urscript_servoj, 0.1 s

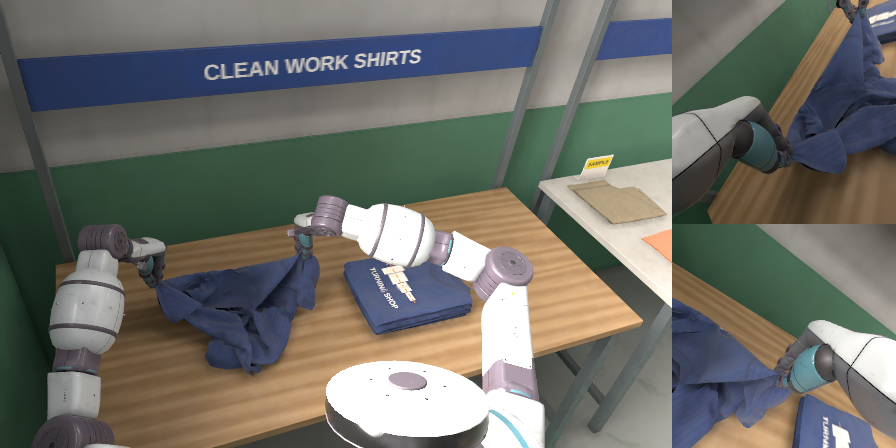R joints 133 35 -84 96 62 -82 63, 867 -73 206, 3 0 -100, 100 -3 3, 0, tips 22 52 154, 34 67 156, 6 63 154. L joints 107 45 -44 75 81 -80 -20, 911 337 167, 3 -2 -100, -75 66 -3, 0, tips 19 -47 154, 30 -60 154, 7 -64 155. Torso joints 286. Base. Camera -255 331 1262, 72 -31 -62, -34 -94 8
servoj([2.3178, 0.6087, -1.4597, 1.6690, 1.0904, -1.4290, 1.1000]) # right
rq_move(255) # right
set_thumb([0.022, 0.052, 0.154]) # right
set_index([0.034, 0.067, 0.156]) # right
set_middle([0.006, 0.063, 0.154]) # right
servoj([1.8695, 0.7920, -0.7756, 1.3135, 1.4097, -1.3917, -0.3492]) # left
rq_move(255) # left
set_thumb([0.019, -0.047, 0.154]) # left
set_index([0.030, -0.060, 0.154]) # left
set_middle([0.007, -0.064, 0.155]) # left
set_torso([0.286])
set_base([0.000, 0.000, 0.0000])

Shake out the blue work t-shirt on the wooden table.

servoj([2.3183, 0.6368, -1.4369, 1.6356, 1.1165, -1.3800, 0.9866]) # right
set_thumb([0.025, 0.085, 0.139]) # right
set_index([0.028, 0.043, 0.145]) # right
set_middle([0.007, 0.054, 0.149]) # right
servoj([1.8852, 0.7965, -0.7655, 1.3061, 1.3964, -1.3890, -0.3273]) # left
set_thumb([0.025, -0.082, 0.140]) # left
set_index([0.028, -0.040, 0.145]) # left
set_middle([0.007, -0.053, 0.149]) # left
set_base([0.000, 0.000, -0.0003])
